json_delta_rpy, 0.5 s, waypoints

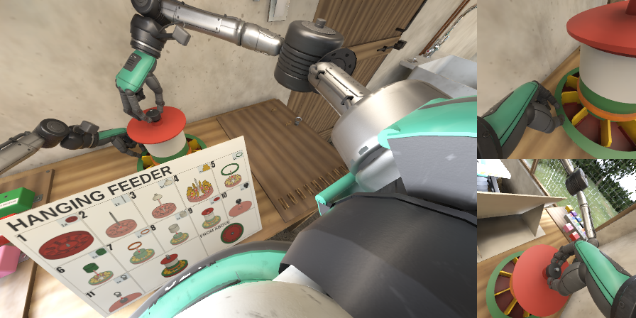R 512 -36 242, -1 -1 -100, -37 93 0, 28, tips 14 24 124, 24 67 125, 7 67 125, -10 40 63, -21 39 58. L 587 60 59, -27 -32 -91, -78 62 2, 6, tips 15 -32 124, 15 -61 125, 6 -44 74, -10 -40 66, -21 -39 60. Base. Head -31 50. Camera 88 -40 519, 50 -33 -80, -52 -85 3

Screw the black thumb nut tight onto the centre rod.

{"right": {"position": {"x": 1.3, "y": 0.3, "z": -0.5}, "rotation": {"roll": 0.7, "pitch": -0.2, "yaw": -56.9}, "grip": 0.13, "thumb": {"thumb_x": 3.8, "thumb_y": 22.1, "thumb_z": -5.8}, "index": {"index_x": -2.1, "index_y": -12.0, "index_z": -3.8}, "middle": {"middle_x": -1.1, "middle_y": -9.9, "middle_z": -3.8}, "ring": {"ring_x": 0.1, "ring_y": 0.0, "ring_z": -5.0}, "little": {"little_x": 0.4, "little_y": 0.8, "little_z": -4.0}}, "left": {"position": {"x": -0.1, "y": -0.1, "z": -0.9}, "thumb": {"thumb_x": 0.0, "thumb_y": -1.1, "thumb_z": 0.0}, "index": {"index_x": 0.1, "index_y": -0.4, "index_z": 0.2}, "middle": {"middle_x": -0.1, "middle_y": 0.1, "middle_z": 0.7}, "ring": {"ring_x": -0.1, "ring_y": -0.4, "ring_z": -0.3}, "little": {"little_x": 0.2, "little_y": 0.0, "little_z": 0.1}}, "base": {"forward": 0.1, "left": 0.1, "turn_left": 0.0}}
